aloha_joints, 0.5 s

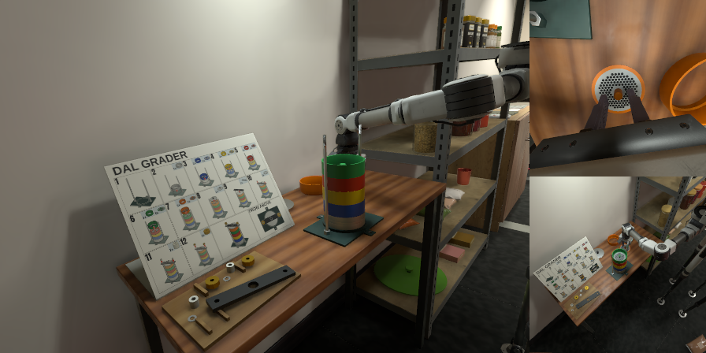R joints -80 90 103 105 -86 -78 58, 666 234 32, 0 1 -100, 99 12 0, 34. Torso joints 622. Base. Camera 245 1148 407, 63 -72 -30, -77 -63 -9
[-1.403, 1.571, 1.797, 1.834, -1.506, -1.361, 1.014, 0.31, 0.622, 0.000, 0.000, 0.000]

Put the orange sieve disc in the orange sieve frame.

[-1.400, 1.550, 1.815, 1.823, -1.481, -1.346, 1.016, 0.31, 0.622, 0.000, 0.000, 0.000]
